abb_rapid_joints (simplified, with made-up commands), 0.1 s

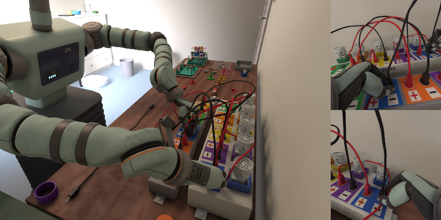R joints 90 52 -72 48 125 -43 30, 777 -220 81, 4 59 -81, 100 -7 0, 2, tips 13 29 104, 14 51 105, 6 36 58. L joints 96 38 -82 85 56 -58 133, 673 -33 56, 16 -56 -81, -96 -27 0, 3, tips 14 -28 104, 13 -50 105, 6 -37 58. Torso joints 127. Base. Camera 798 -531 437, -33 79 -51, 93 38 -1
T_ROB_R: MoveAbsJ [90.1,51.9,-72.2,48.4,125.2,-43.1,30.5], v10, fine, tool0;
T_ROB_R: g_MoveTo 1.6;
T_ROB_R: Set_thumb [12.8,29.4,103.7];
T_ROB_R: Set_index [13.9,50.8,105.2];
T_ROB_R: Set_middle [5.7,36.3,58.2];
T_ROB_L: MoveAbsJ [96.5,37.7,-81.9,85.0,56.2,-58.0,133.2], v10, fine, tool0;
T_ROB_L: g_MoveTo 2.7;
T_ROB_L: Set_thumb [13.8,-28.2,103.9];
T_ROB_L: Set_index [13.4,-50.3,105.0];
T_ROB_L: Set_middle [5.6,-36.7,57.7];
Set_torso [127.5];
Set_base [0.0,0.0,0.0];

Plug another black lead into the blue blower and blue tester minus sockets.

T_ROB_R: MoveAbsJ [91.0,54.3,-71.9,50.4,125.5,-44.7,31.9], v100, fine, tool0;
T_ROB_R: g_MoveTo 13.9;
T_ROB_R: Set_thumb [12.8,19.4,104.7];
T_ROB_R: Set_index [11.9,57.8,105.2];
T_ROB_R: Set_middle [4.7,36.3,62.2];
T_ROB_L: MoveAbsJ [97.5,40.8,-81.2,89.0,58.0,-59.9,133.8], v200, fine, tool0;
T_ROB_L: g_MoveTo 13.7;
T_ROB_L: Set_thumb [12.8,-20.2,104.9];
T_ROB_L: Set_index [12.4,-58.3,105.0];
T_ROB_L: Set_middle [4.6,-36.6,63.7];
Set_base [0.2,0.0,0.0];
